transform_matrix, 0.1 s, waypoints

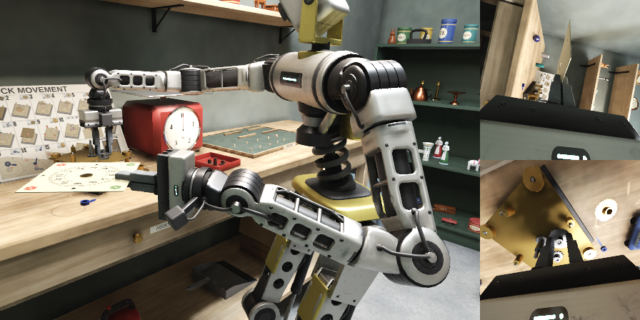R 559 -329 96, 0 0 -100, -90 -43 0, 24. L 486 172 166, 86 -50 0, 0 0 100, 1. Base. Camera 463 780 370, -28 -92 -27, -96 28 3
right matrix: 0.430 -0.903 -0.001 0.559 -0.903 -0.430 -0.003 -0.329 0.002 0.002 -1.000 0.096; gripper: 0.024
left matrix: 0.504 0.000 0.863 0.486 0.863 -0.004 -0.504 0.172 0.004 1.000 -0.002 0.166; gripper: 0.001
base: 0.000 0.000 0.000

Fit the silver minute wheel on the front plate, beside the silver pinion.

right matrix: 0.430 -0.903 -0.002 0.559 -0.903 -0.430 0.001 -0.329 -0.002 0.001 -1.000 0.146
left matrix: 0.504 0.003 0.863 0.486 0.863 0.001 -0.504 0.171 -0.002 1.000 -0.002 0.167; gripper: 0.000
